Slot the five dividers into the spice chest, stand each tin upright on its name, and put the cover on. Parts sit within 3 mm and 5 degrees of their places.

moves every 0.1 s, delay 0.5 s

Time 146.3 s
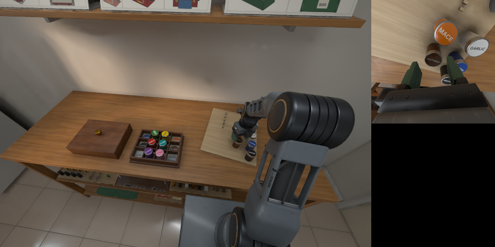C549 R571655362500600500598500522057e554550298

R500504500500500500460
R500501500500500500460
R500500500500500500490
R500500500500500500490
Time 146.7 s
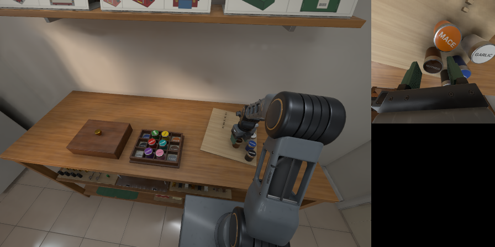C549 R571660362500600500598500522056e555552301

R500500500500500500490
hold
hold
hold
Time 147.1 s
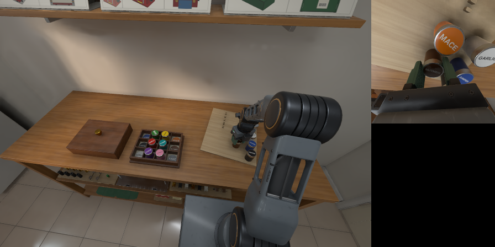C549 R571662362500600500598500522040e555552302

hold
R498490500
R493478500500499500500
R481472498500496500500
R469472497500493500500
R464478496499488500500
R464485496499484500500
R465489497500483501500
R464490497500483501500
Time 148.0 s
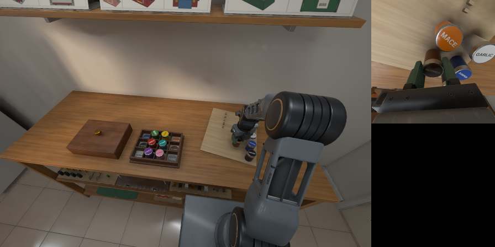C549 R568655362500600500597500523040e553549297

R463492497500483500500
R463494497500482500500
R463494496500482501500
R463494496500483501500
